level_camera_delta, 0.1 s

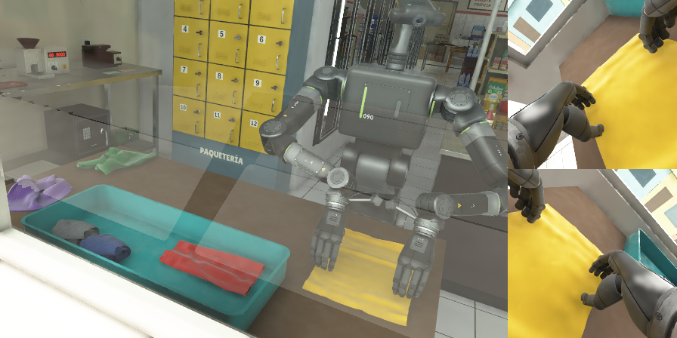R 268 637 941, -1 100 -3, -32 -3 -95, 46, tips 15 16 125, 21 77 125, 4 77 126, -12 77 121, -28 80 110. L 439 638 858, -1 100 -2, 54 3 84, 47, tips 15 -16 124, 21 -77 126, 4 -78 125, -13 -78 122, -28 -80 109. Base. Camera 1463, 3 38 92, 100 -9 0

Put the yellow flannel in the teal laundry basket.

R500501500t500500500i500500500m500500500r500500500l500500500 L500501500500500500501t500500500i500500500l500500500 B500500500
